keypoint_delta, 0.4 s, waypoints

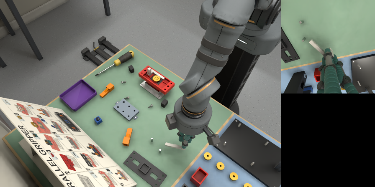R 122 744 325, 0 100 -3, 22 2 97, 15. Base. Camera 809, -3 82 57, 100 3 0

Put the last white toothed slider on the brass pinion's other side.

R453465650511497493527497476 B500500500
